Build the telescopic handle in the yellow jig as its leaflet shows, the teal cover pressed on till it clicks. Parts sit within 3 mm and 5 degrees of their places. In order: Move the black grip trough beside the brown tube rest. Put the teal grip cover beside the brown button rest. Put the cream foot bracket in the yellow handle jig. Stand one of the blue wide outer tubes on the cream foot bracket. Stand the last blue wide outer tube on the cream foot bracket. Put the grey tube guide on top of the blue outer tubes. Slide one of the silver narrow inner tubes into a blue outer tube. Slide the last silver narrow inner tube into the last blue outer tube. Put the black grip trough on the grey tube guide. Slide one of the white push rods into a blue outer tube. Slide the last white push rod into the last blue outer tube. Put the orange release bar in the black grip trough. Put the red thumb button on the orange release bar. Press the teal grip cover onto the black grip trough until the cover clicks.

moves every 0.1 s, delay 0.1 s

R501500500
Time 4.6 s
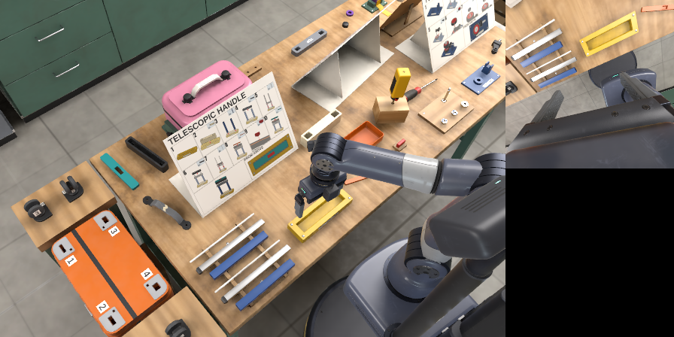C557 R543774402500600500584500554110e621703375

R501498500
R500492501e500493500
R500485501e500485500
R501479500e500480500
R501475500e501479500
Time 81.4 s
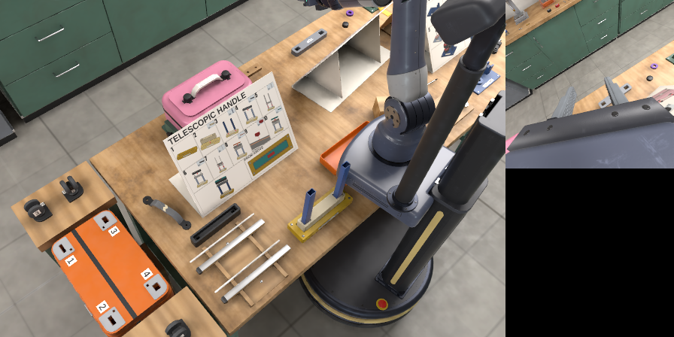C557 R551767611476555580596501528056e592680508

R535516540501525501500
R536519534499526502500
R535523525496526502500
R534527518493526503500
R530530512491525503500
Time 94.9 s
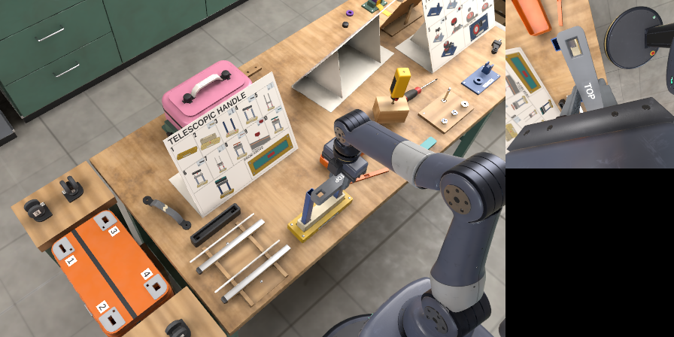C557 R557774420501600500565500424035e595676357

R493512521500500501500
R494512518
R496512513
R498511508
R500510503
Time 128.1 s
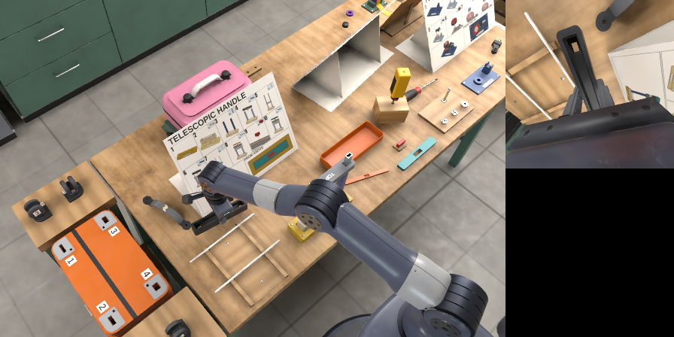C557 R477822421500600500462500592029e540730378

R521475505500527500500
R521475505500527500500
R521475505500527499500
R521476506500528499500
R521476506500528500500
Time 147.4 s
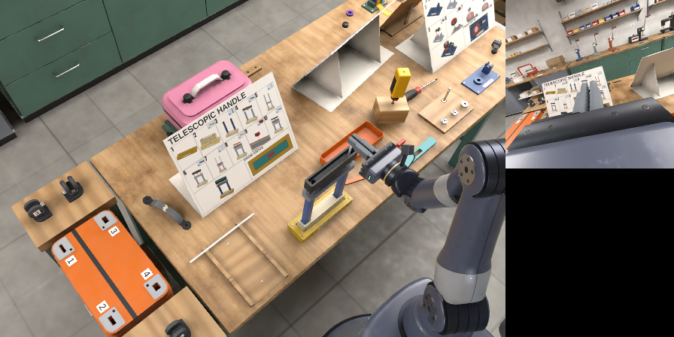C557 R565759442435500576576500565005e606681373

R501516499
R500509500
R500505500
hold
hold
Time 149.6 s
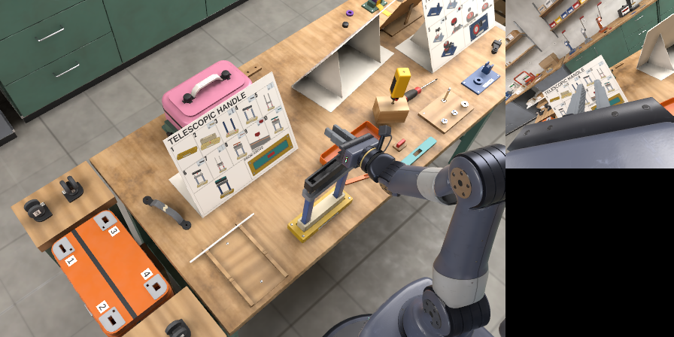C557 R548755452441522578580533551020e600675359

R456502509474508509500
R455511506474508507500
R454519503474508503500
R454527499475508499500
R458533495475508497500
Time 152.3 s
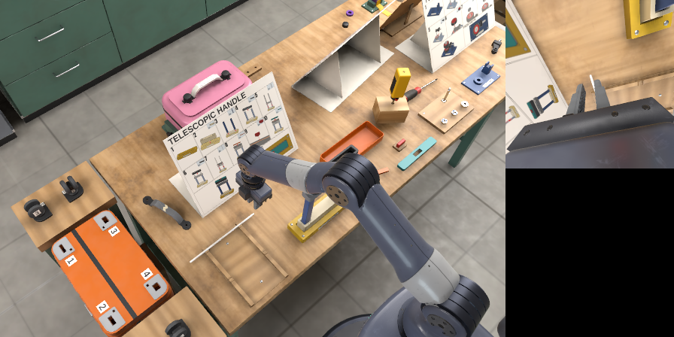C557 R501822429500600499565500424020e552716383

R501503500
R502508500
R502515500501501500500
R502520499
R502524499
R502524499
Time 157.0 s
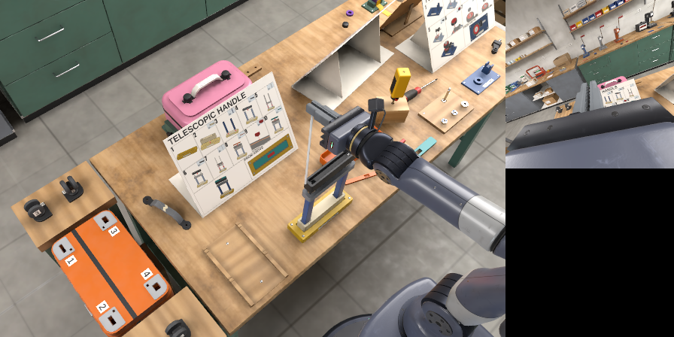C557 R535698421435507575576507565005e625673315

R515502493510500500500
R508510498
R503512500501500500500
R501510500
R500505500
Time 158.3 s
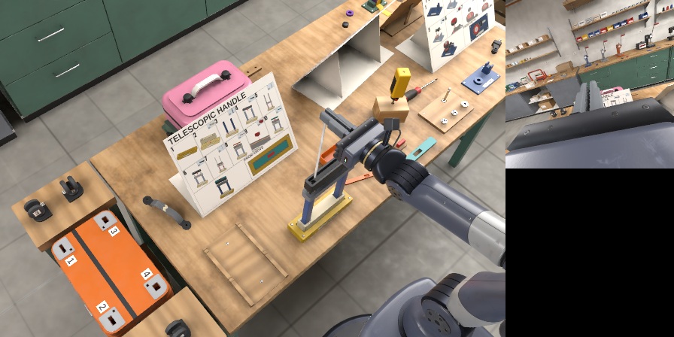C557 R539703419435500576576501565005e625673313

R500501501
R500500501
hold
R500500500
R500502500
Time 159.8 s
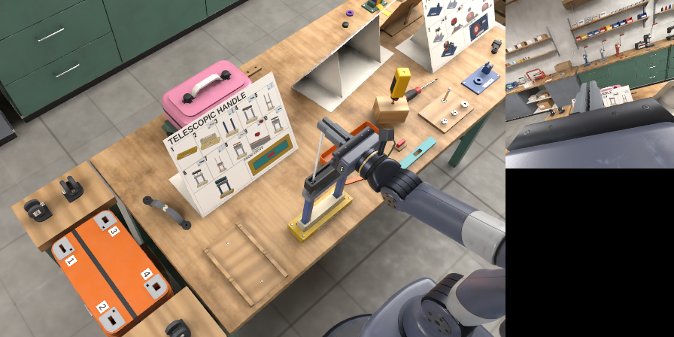C557 R539711419435500576576500565005e623672316

hold
R500500500
hold
hold
R500504500
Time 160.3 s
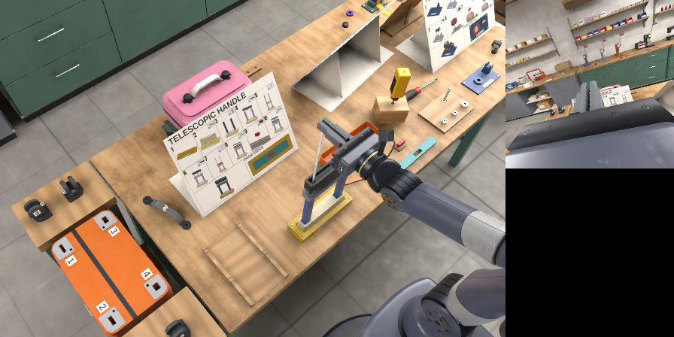C557 R539711419435500576576500565005e623672316

R500511501
R500520501
R500527501
R500534501
R500539501
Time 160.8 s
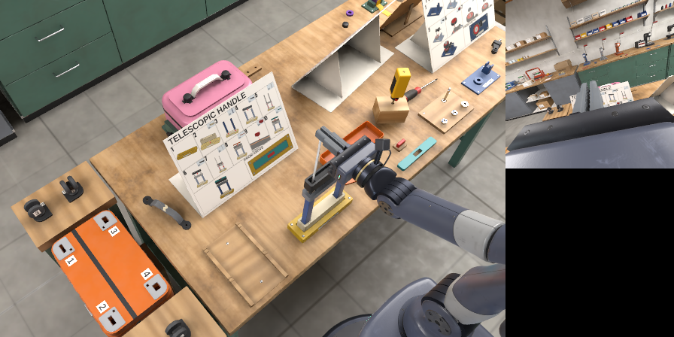C557 R539725419435499576576500565005e617671324

R501540501
R501541500
R501541500
R500541500
R500541501
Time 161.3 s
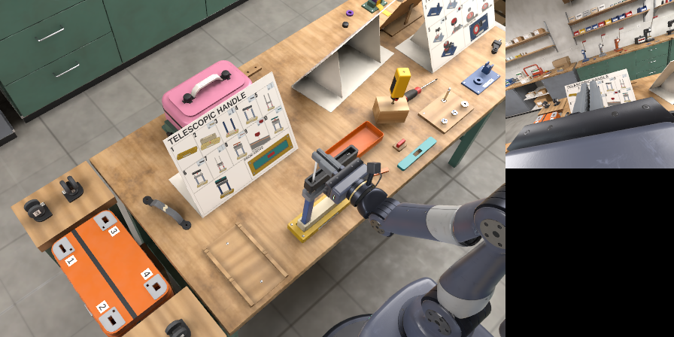C557 R539745419435499576576500565005e601672343

R500540500
R501535500
R501530500
R501523500
R501516499
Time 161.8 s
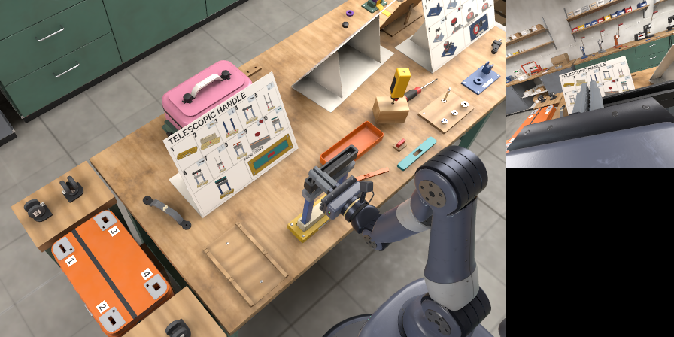C557 R539763420435500576576500565005e585681364

R501510499
R501505500
R501502500
hold
hold
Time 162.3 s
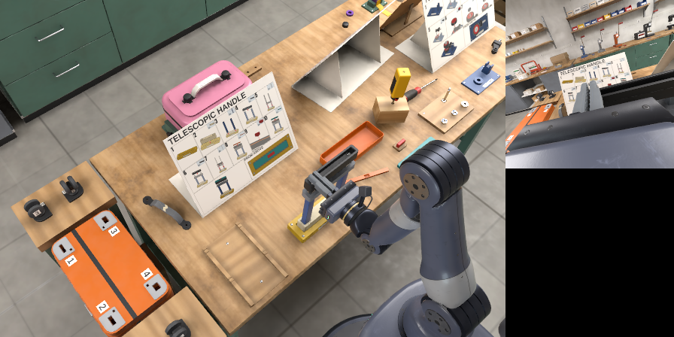C557 R539766419435500576576500565005e582683368

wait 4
R501499499
hold
hold
hold
R501499500500500500529
hold
R501500500
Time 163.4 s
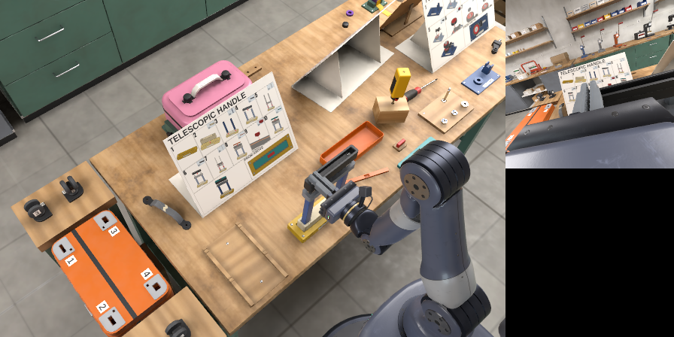C557 R539766419435500576576500565013e583683367

hold
hold
hold
R501498501
R502494503499501500500
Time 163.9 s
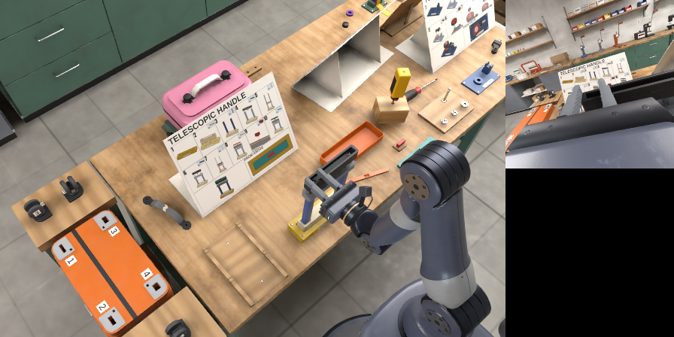C557 R539766419435500576576500565034e583683367

R506490510496503502500
R512487520493506504500
R519485531490509506500
R527485540486512509500
R533487546483514510500
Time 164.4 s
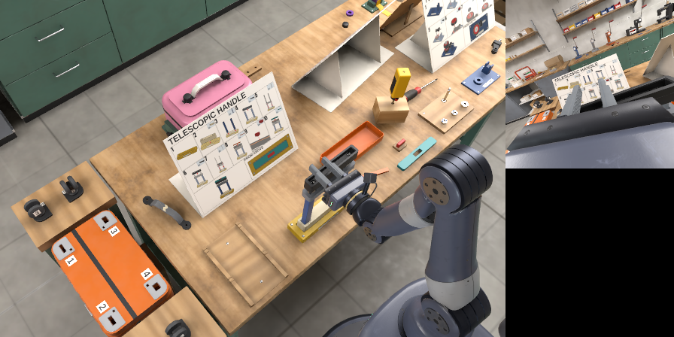C557 R545760430443505582582513556034e594677359

R538490548482516511500
R540494546481516511500
R540499544481516512500
R539504541481517511500
R537509537480517511500
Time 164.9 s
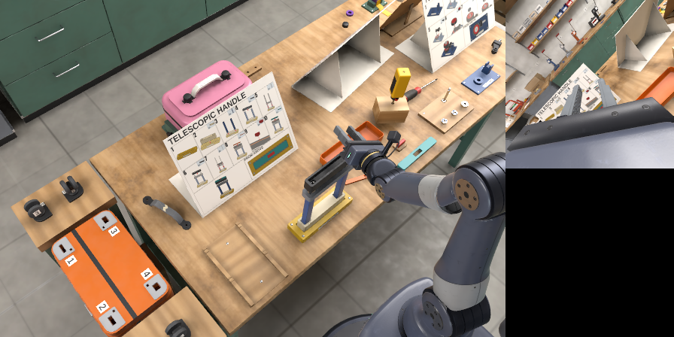C557 R565757455465525590587545521034e602674356

R536513534480516511500
R536518532479516509500
R530520526481513506500
R522518517486510504500
R516516511489507503500
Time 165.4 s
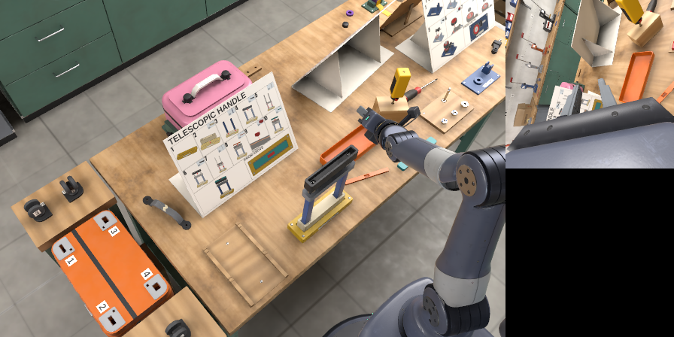C557 R582765472483553583578558479034e604677364

R515515509490506502500
R516517509489507502500
R518527509483510503500
R520536508479512504500
R517541504478513505500
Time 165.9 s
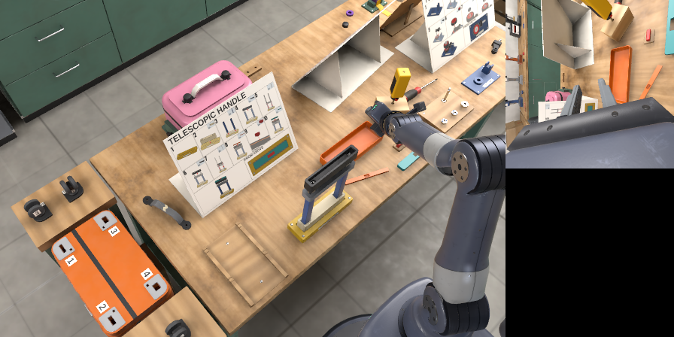C557 R592779477492575566568552449034e605682375

R512543498477514506500
R506545493477514505500
R503547488477514504500
R499549483477513503500
R497549479477512502500
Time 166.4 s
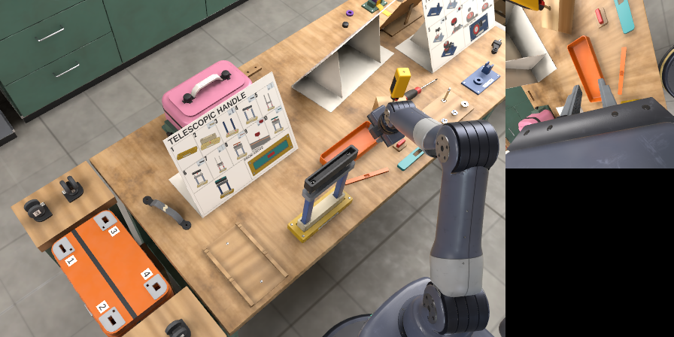C557 R595802474497594533549531418034e604695393

R495544479479510500500
R495537480482508499500
R495527484487506499500
R497516489493504500500
R499507494497502500500
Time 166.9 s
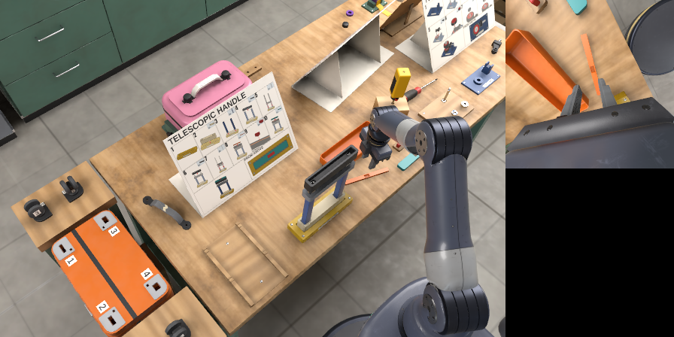C557 R593822465500600502534501406034e601707403

R500501497499500500500
hold
hold
R502503500
R503508501
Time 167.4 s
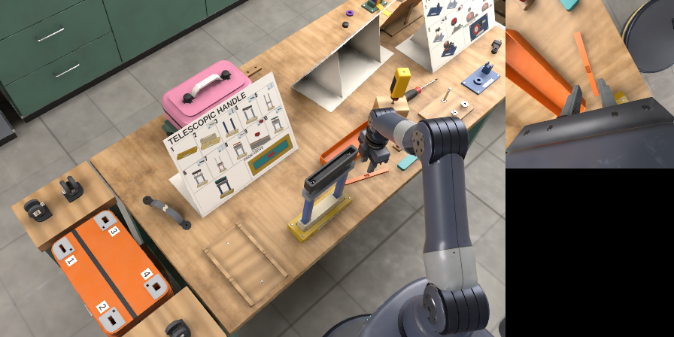C557 R593824464500600500534500406034e601708404

R504515501
R505519501
R506523501
R506524501
R504521500
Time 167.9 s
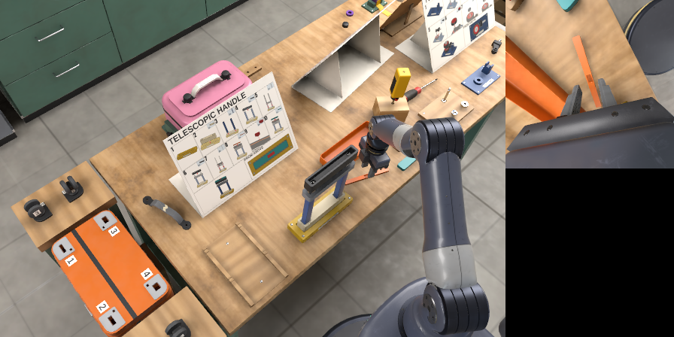C557 R596836465500600500534500406034e602715409

R502516499
R500510499
R500505499
hold
hold
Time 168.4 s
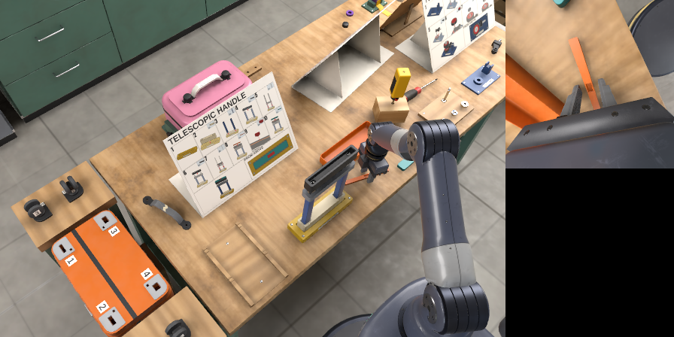C557 R596840465500600500534500406034e602718411

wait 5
R500499499500500500466
hold
hold
hold
hold
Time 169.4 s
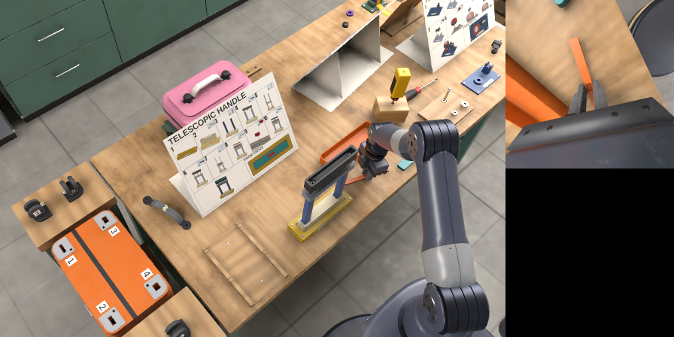C557 R596840465500600500534500406014e602718411

hold
R500498499
R500494499
R499485500
R498476501
R495465503500499500500
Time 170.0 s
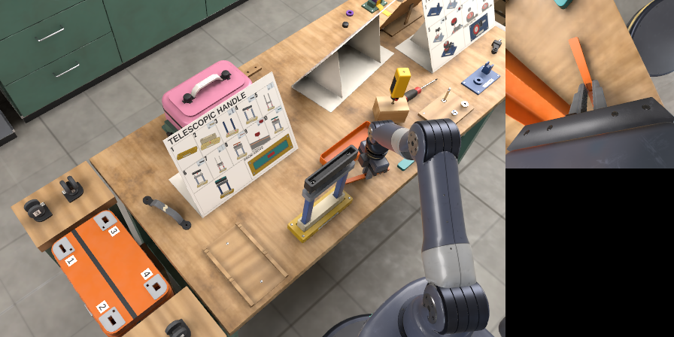C557 R595834466500600500534500406013e601714409

R492455504500497500500
R487447505500496500500
R483443504500496500500
R478442502500496500500
R474444499500495500500
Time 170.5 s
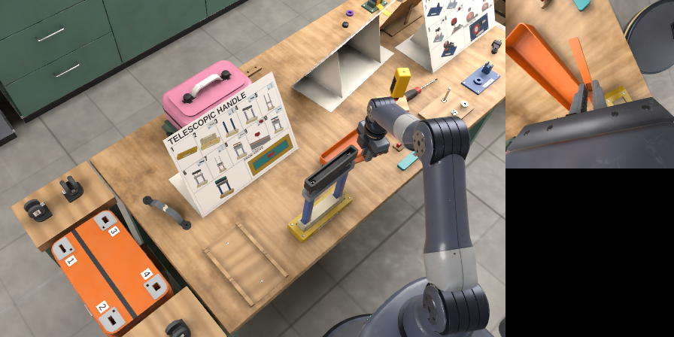C557 R588809468500600500539500408013e599701399

R469447496500494500500
R464450491500493501500
R461455485499493501500
R458458481499493500500
R457463477500494500500
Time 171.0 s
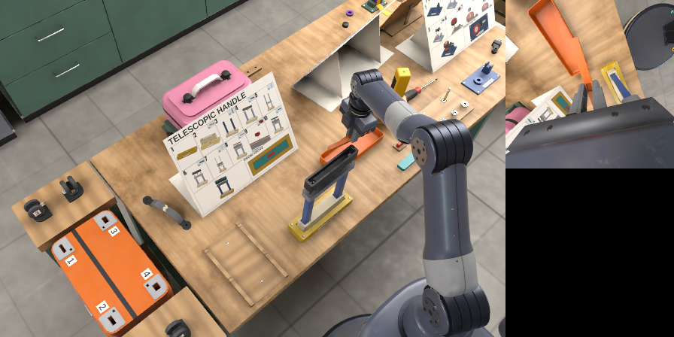C557 R567780462500600500551500414013e592692387

R456466473500494500500
R456467468500493500500
R458467466500493500500
R463469466499494501500
R470472469499495501500
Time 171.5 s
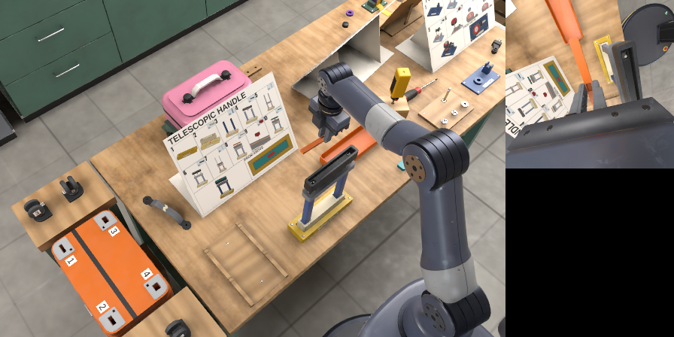C557 R546764447500600501560500420013e585686374

R478478476500496500500
R486484483500497500500
R493491490
R498496497
hold
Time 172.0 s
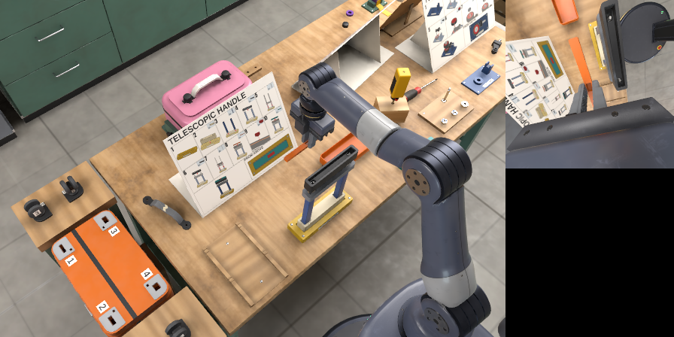C557 R537755437500600500565500424013e584683369

hold
hold
R501499499
R502499499
R504500498
R508502496
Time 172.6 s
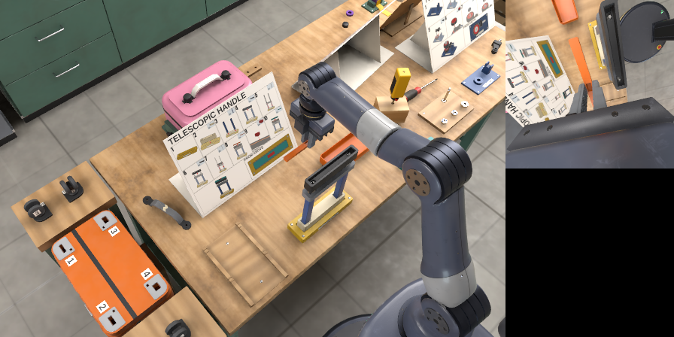C557 R537755437500600500565500424013e584683369

R513504494
R519506492
R524508489
R526509487500499500500
R524509488
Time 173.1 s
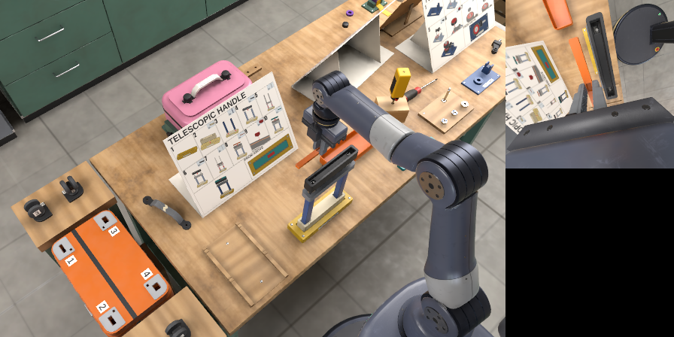C557 R547759432500600500565500424013e590679364

R520510490
R515511493
R510511495
R505511497
R502510499
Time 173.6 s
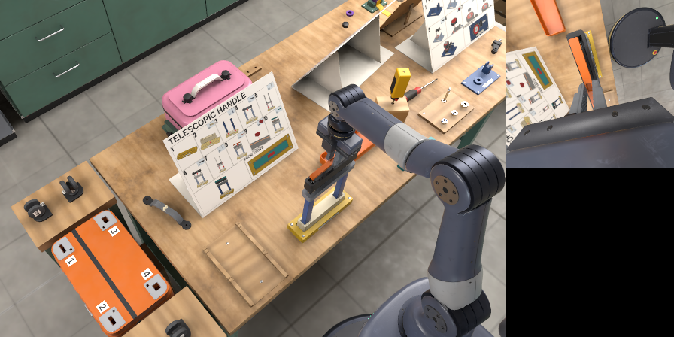C557 R554765429500600500565500424013e593677361

R500508500
R500506499
R500505499
hold
R501501500
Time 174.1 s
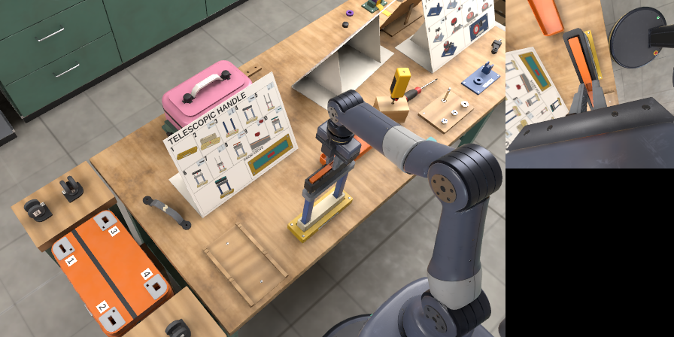C557 R554769429500600500565500424013e593678362

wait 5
R501500500
hold
hold
R501500500500500500519
hold
hold
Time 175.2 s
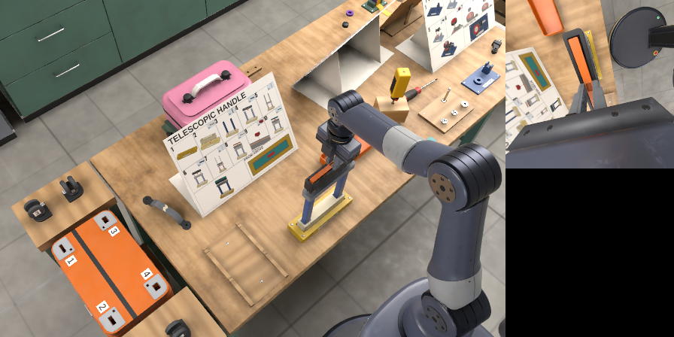C557 R554769429500600500565500424026e593678362

hold
hold
R501496500
R504492502
R510487508
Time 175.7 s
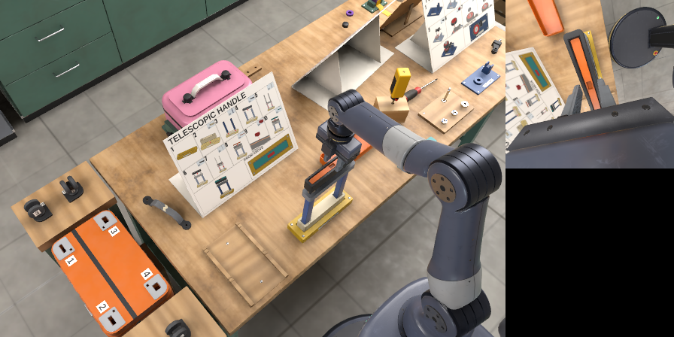C557 R555767430500600500565500424032e593678362

R517485515
R527485523
R535488530
R540496535
R542504536
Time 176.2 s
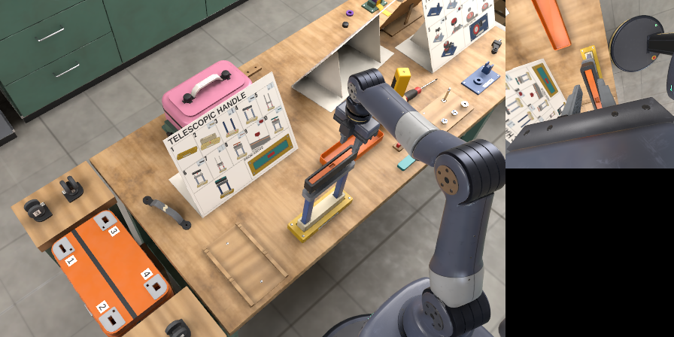C557 R570761443500600500565500424032e597679368

R541514536500500500500
R540522536
R538529534
R536532532
R534536530
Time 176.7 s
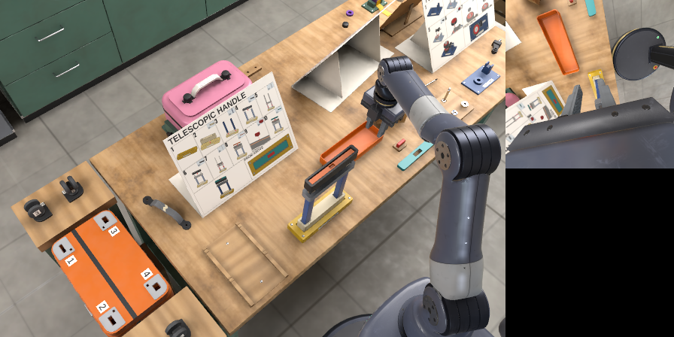C557 R593776464500600499565500424032e603688385

R534538530
R533539528
R532540528
R531541528
R531541528
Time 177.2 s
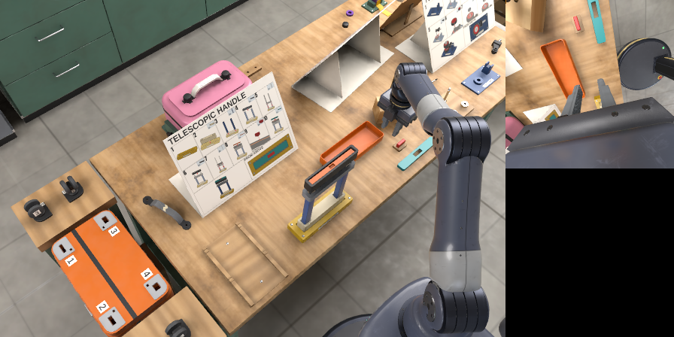C557 R609795479500600499565500424032e610704402

R532541527
R531539526
R529536523
R524531519
R517522514
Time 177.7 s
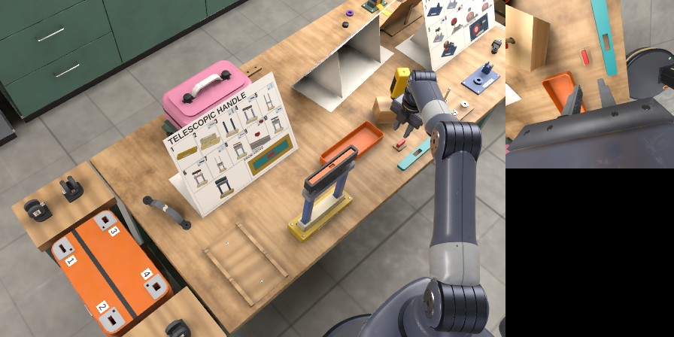C557 R624816493500600499565500424032e618727415

R510514508
R505505503
hold
hold
R499499499
hold
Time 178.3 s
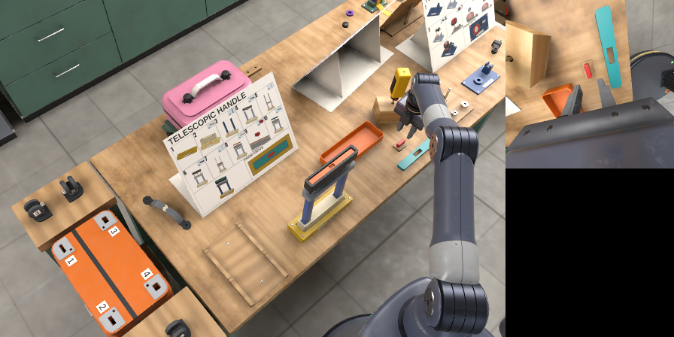C557 R627820495500600500565500424032e619732417

hold
R499498499
hold
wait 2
R500503499
R501508500
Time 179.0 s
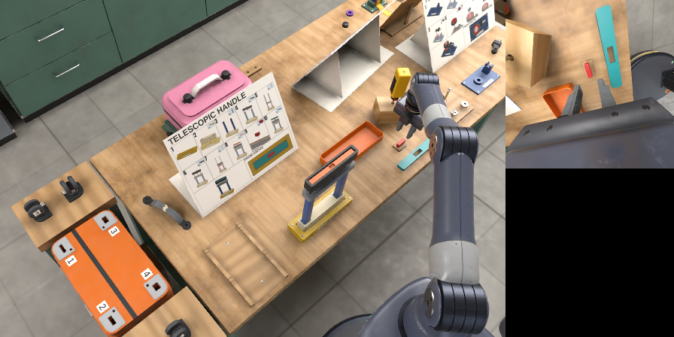C557 R627820495500600500565500424032e619732417

R503515502
R505520502
R504523502
R503523501
R502520500
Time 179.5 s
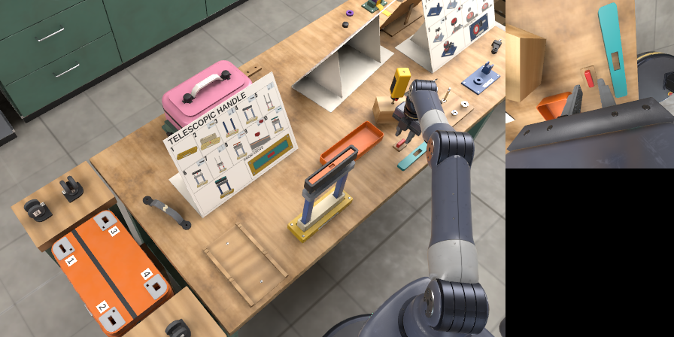C557 R629831497500600500565500424032e620741419

R501515500
R500510499
R500506499
hold
hold
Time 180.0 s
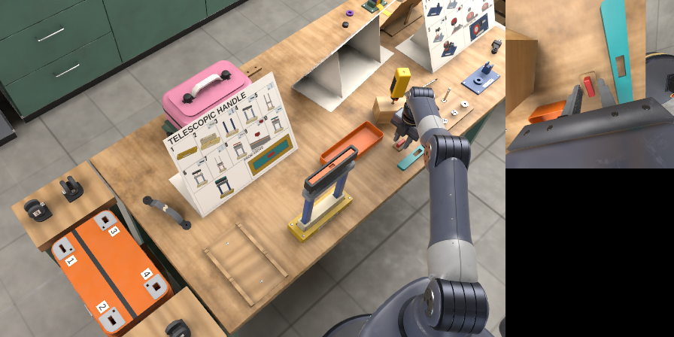C557 R629837497500600500565500424032e620745420

hold
hold
R500499499500500500468
hold
hold
hold
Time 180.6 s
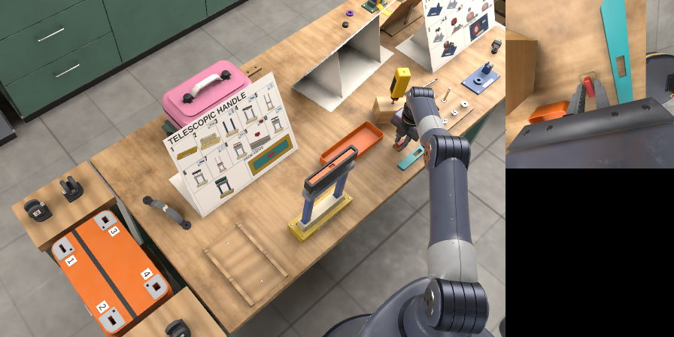C557 R629837497500600500565500424012e620745420

hold
hold
R500498499
R500495499
R499490499
R495483497
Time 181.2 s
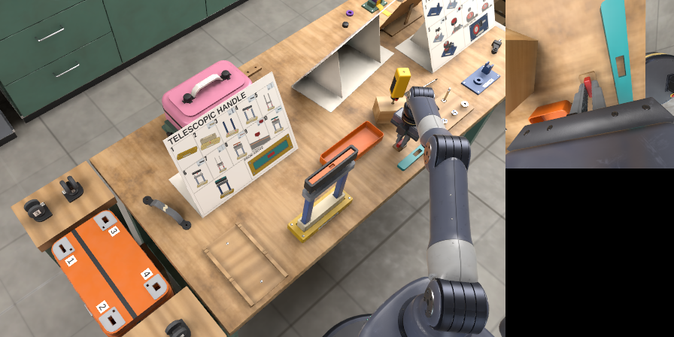C557 R629835497500600500565500424011e620744420

R488477494
R478471490
R469467486
R462465481
R456464477
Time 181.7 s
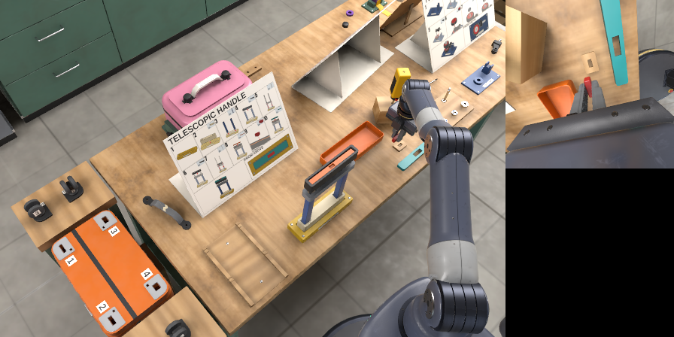C557 R618821492500600500565500424011e613726415

R454464476
R455464476
R455463475
R456462475
R457463475
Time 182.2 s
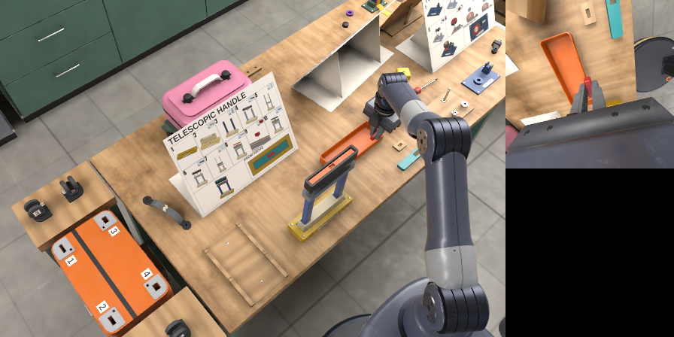C557 R591800478500600500565500424011e601706403

R458463475
R458463474
R458462473
R459462471
R460463470
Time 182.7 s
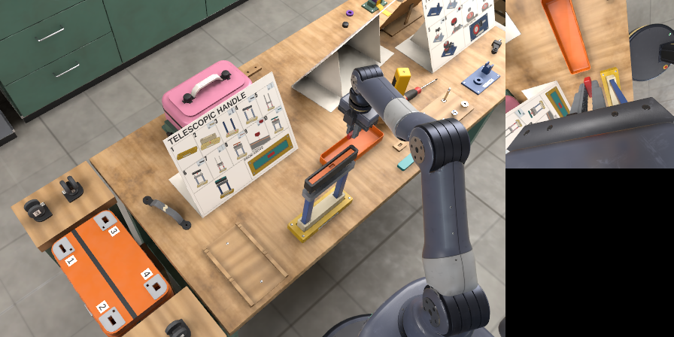C557 R568780464500600500565500424011e592693388

R460464470
R460464469
R461464467
R463466467
R467470469
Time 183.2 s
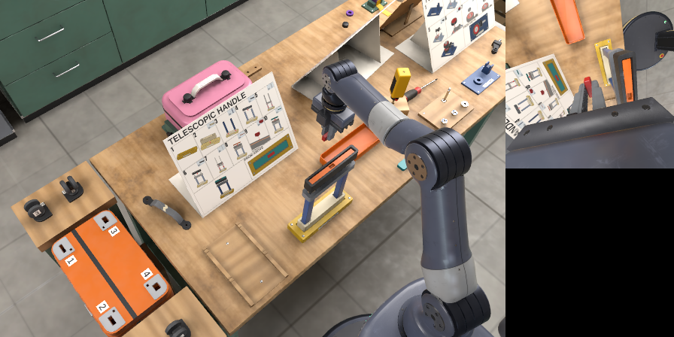C557 R548763448500600500565500424011e586685375

R472475473
R480482480
R488489487
R495494494
hold
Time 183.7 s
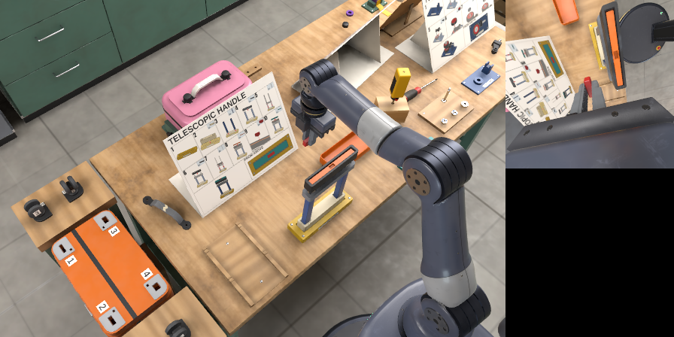C557 R537753437500600500565500424011e584683369

hold
hold
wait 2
R502500500
hold
hold
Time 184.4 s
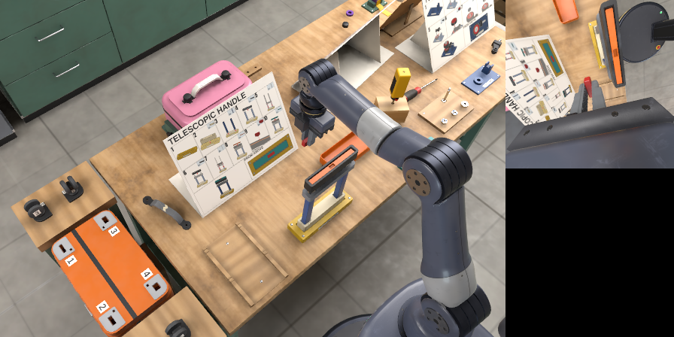C557 R537753437500600500565500424011e584683369

hold
R505500498
R509502496
R514504493
R518506491500501500500
R523507489
